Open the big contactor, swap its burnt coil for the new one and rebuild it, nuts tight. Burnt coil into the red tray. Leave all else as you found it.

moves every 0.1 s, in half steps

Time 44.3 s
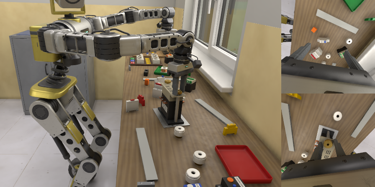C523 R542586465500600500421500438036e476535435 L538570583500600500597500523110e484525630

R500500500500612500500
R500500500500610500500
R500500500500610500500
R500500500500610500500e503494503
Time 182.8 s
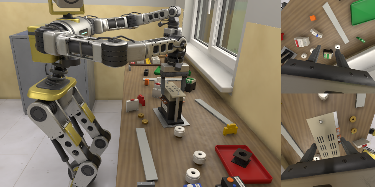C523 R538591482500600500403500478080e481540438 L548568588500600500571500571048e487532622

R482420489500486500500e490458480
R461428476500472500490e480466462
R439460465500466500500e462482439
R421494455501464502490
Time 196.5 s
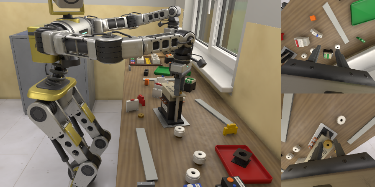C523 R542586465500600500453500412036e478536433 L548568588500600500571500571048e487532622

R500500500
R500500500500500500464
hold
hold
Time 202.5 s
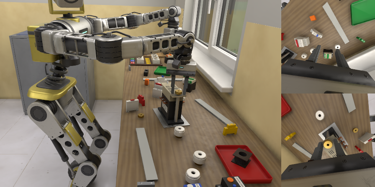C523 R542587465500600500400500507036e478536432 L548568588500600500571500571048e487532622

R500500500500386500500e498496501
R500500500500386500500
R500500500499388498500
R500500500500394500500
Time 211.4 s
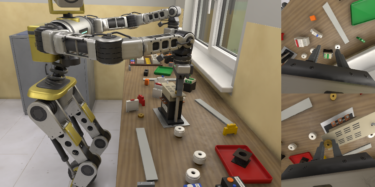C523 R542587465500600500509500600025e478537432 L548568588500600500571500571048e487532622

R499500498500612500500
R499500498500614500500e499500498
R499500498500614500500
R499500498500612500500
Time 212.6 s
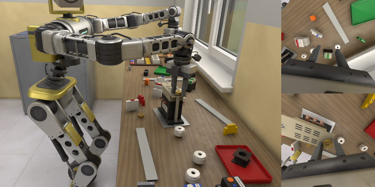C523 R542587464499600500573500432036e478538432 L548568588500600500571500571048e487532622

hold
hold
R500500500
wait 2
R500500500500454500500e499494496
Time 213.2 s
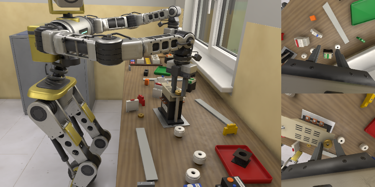C523 R542587465500600500573500431036e478537432 L548568588500600500571500571048e487532622

R500500500500410500500
R500500500499392498500
R501500502500390500500
R500500500500390500500e500496500 Le500498500
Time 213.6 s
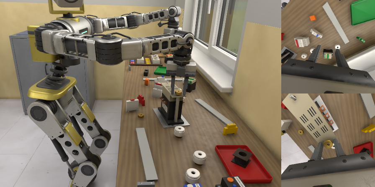C523 R542587465500600500600500496036e478537432 L548568588500600500571500571048e487532622

R500500500500390500500
R500500500500390500500
R500500500500390500500
R500500500500390500500e500496500 Le500498500
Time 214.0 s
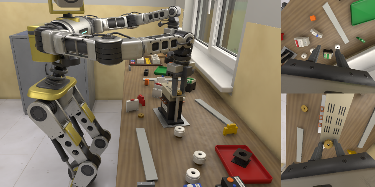C523 R542587465500600500572500569036e478537432 L548568588500600500571500571048e487532622

R500500500500388500500
R500498500500388500500
R500500500500390500500
R500500500500390500500e500496500 Le500498500
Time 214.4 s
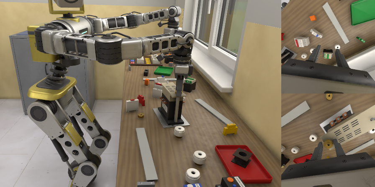C523 R542587465500600500500500600036e477537432 L548568588500600500571500571048e487532622

R500500500500390500500
R500498500500390500500
R498500501500390500500
R500500500500390500500e500496500 Le500498500
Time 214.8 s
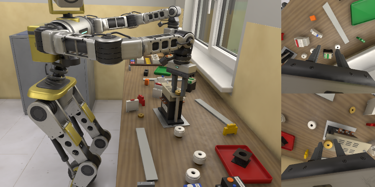C523 R542587465500600501428500569036e477537432 L548568588500600500571500571048e487531622

R500500500500390500500
R501500502500390500500
R500502500500390500500
R500500500499390498500e500496500 Le500500500
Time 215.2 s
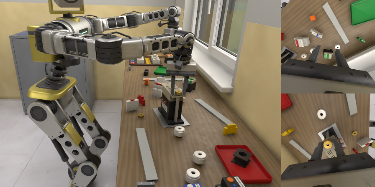C523 R542587465500600500400500496036e478537432 L548568588500600500571500571048e487531622

R500498500499390498500
R500498500500388500500
R500500500500396500500
R500502500500434500500
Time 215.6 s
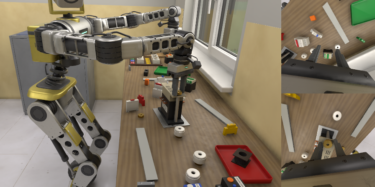C523 R542587465500600500433500426036e478537432 L548568588500600500571500571048e487531622

hold
R500500500500496500500
R501500502500500500464
hold
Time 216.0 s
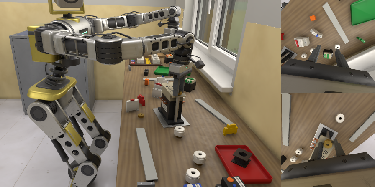C523 R542587465500600500441500419031e478537432 L548568588500600500571500571048e487531622

R500500500
hold
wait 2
R500500500500542500500e498492501
R500500500500586500500 Le500506500
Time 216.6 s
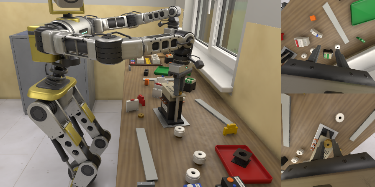C523 R542587465500600500433500426025e478536432 L548568588500600500571500571048e487531622

R500500500500604500500
R500500500500604500500
R499500498500606500500
R499500498500606500500e499498498 Le500498500
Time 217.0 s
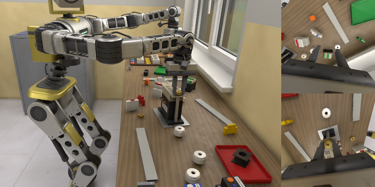C523 R542587465500600500400500493025e478537432 L548568588500600500571500571048e487532622

R497500499500606500500
R497500499500606500500
R497500499500606500500
R497500499500604500500e500498500 Le500498500
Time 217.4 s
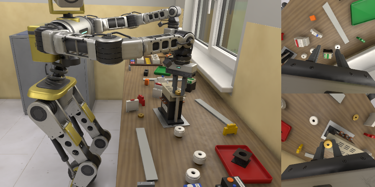C523 R542587465500600500424500565025e478537432 L548569588500600500571500571048e487532622

R497500499500604500500
R497500499500606500500
R497500499500606500500
R496500501500606500500e499496498 Le500498500
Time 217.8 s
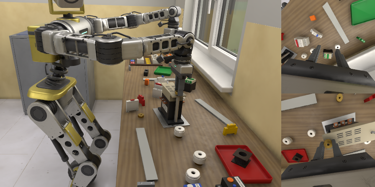C523 R542587465500600500490500599025e478537432 L548569588500600500571500571048e487531622

R496500501500606500500
R496500501500604500500
R496500501500604500500
R496500501500606500500e499500498
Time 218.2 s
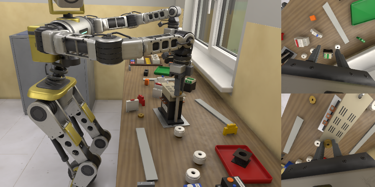C523 R542587465500600499562500579025e478537432 L548568588500600500571500571048e487531622

R496500501502606499500 Le500506500
R496500501502604499500
R499500503500604500500e499500498
R499500503500606500500
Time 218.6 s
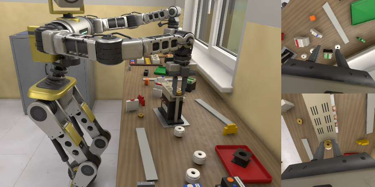C523 R542587465500600499599500513025e478537432 L548568588500600500571500571048e487532622

R499500503500606500500
R499500503500598500511e499500496
R499500503500562500500
R500500500500524500500
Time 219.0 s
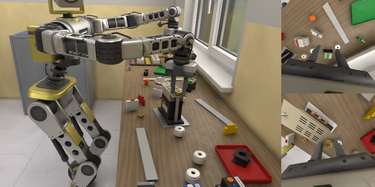C523 R542587465500600500587500451036e478537432 L547568588500600500571500571048e487532622

hold
hold
hold
R496472501500486500500
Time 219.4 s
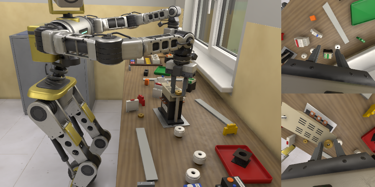C523 R542587465500600500587500450036e478537432 L548568588500600500571500571048e487532622

R489448504500474500503
R462450514500470500500
R434474525500468500500e474486462
R417502530500468500500
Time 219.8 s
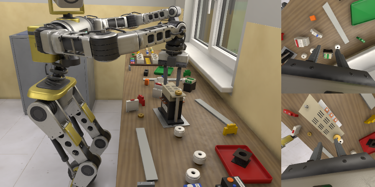C523 R532579469500600500596499471039e475533428 L548569588500600500571500571048e487532622

R411522532500470500500
R411538532501470502500
R415546531501470502503
R423560528501470502500
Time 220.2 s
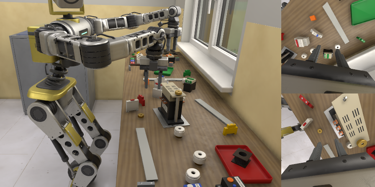C523 R514587475501600499600499493042e469537420 L548568588500600500571500571048e487532622

R434572525503468501500
R453584519503468501500
R470586511500470500500e492532496
R485578505500470500500e496524499
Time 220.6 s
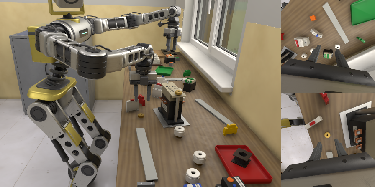C523 R505604478500600500599500516042e466544418 L548568588500600500571500571048e487532622

R494560502500470500500
R500534500500482500500
hold
R500500500500500500500
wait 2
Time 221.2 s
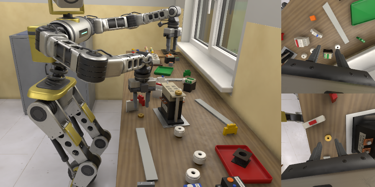C523 R504610479500600500596500527042e466547418 L548568588500600500571500571048e487532622

hold
hold
R500526500
R500552500
R498562501
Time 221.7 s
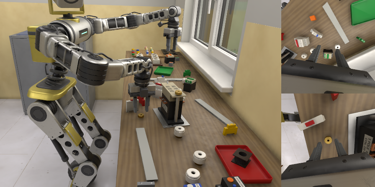C523 R505617479500600500596500527042e466550419 L548568588500600500571500571048e487532622

R500552500
R500530500
hold
R500500500
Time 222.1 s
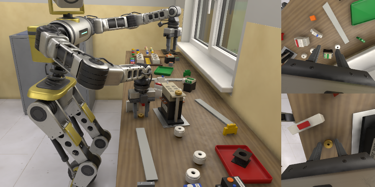C523 R504623479500600500596500527042e466553419 L548568588500600500571500571048e487532622

R500500500500500500460
R500500500500500500460
R500500500500500500475
hold
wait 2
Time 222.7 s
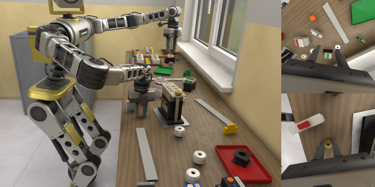C523 R504623479500600500596500527025e465553419 L548568588500600500571500571048e487532622

R500478500500484500500
R503454501500468500500
R506432505500460500500
R511420507500460500500
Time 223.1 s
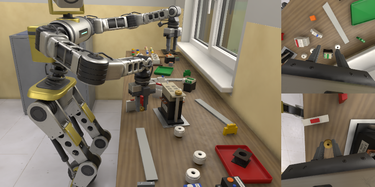C523 R505612479500600500588500547025e466549419 L548568588500600500571500571048e487532622

R518412511500462500500e514452506
R526414517500462500500
R537418524500462500500
R542424529501462502500
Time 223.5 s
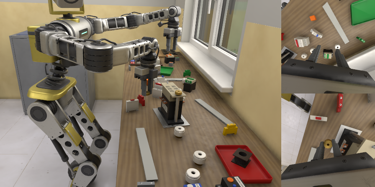C523 R512594483500600501571499570025e470541422 L548568588500600500571500571048e487532622

R550430533500460500500
R555436535500460500500
R558438538500462500500
R558442538500462500500
